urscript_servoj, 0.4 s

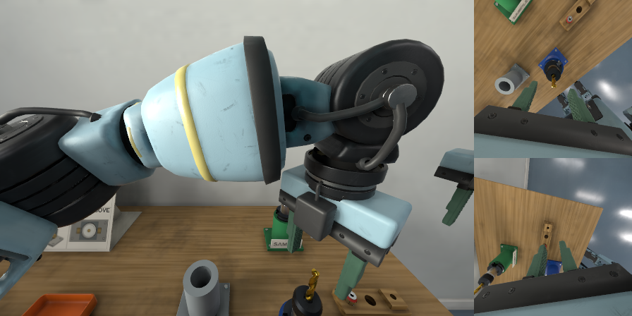R joints 152 69 -95 105 -70 114 -76, 421 -397 273, 0 -1 -100, -90 -43 1, 26. L joints 141 -5 -77 86 -66 101 -140, 358 -108 271, -1 0 -100, -83 -55 1, 60. Torso joints 397. Head 0 22. Camera 210 0 480, 93 0 -37, 0 -100 0
servoj([2.6533, 1.1981, -1.6504, 1.8266, -1.2227, 1.9828, -1.3210]) # right
rq_move(195) # right
servoj([2.4684, -0.0875, -1.3515, 1.5004, -1.1517, 1.7599, -2.4519]) # left
rq_move(115) # left
set_torso([0.397])
set_head([0.0000, 0.3761])

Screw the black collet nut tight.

servoj([2.6508, 1.1996, -1.6521, 1.8283, -1.2242, 1.9800, -1.3219]) # right
servoj([2.5259, -0.0705, -1.3129, 1.4461, -1.1010, 1.8211, -2.4867]) # left
set_torso([0.398])
set_head([0.0000, 0.3745])
